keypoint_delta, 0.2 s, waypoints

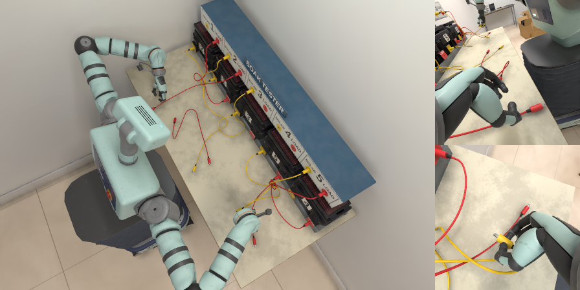R 173 1177 174, 14 71 69, 16 67 -73, 2, tips 17 28 90, 15 47 91, 6 38 53. L -265 1195 728, -36 88 -32, -66 0 75, 12, tips 14 -22 90, 14 -57 91, 5 -37 63. Base. Camera 1265, 2 93 38, 100 -2 0

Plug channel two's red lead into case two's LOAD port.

R517497507482512489488504495t501511495i502489494m500500500 L500500500503501497497501503t500500501i499500500m499500500 B500500500
